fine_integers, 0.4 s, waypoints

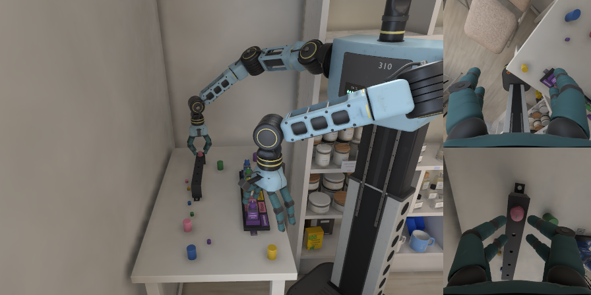R 340 -627 102, 0 0 -100, -88 47 0, 31, tips 18 -24 131, 19 24 131, -19 23 131, -19 -24 131. L 520 0 243, 0 0 -100, 0 -100 0, 112, tips 19 66 131, 19 -66 131, -19 -66 131, -19 66 131. Base. Camera 958 430 741, -51 -73 -46, -81 59 -4
33972,-62731,10216,-16124,26917,17,3127,1830,-2361,13086,1857,2385,13062,-1857,2336,13119,-1857,-2381,13086,52004,-5,24252,-31400,1,38,11170,1857,6611,13104,1857,-6608,13104,-1857,-6609,13104,-1857,6614,13101,0,0,0

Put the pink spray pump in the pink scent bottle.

33989,-62833,7925,-16164,26983,-36,1589,1829,-1433,13091,1857,1616,13064,-1857,1482,13116,-1857,-1440,13089,52017,-4,24255,-31410,-2,50,11170,1857,6611,13104,1857,-6608,13104,-1857,-6608,13104,-1857,6614,13101,-4,-9,-2
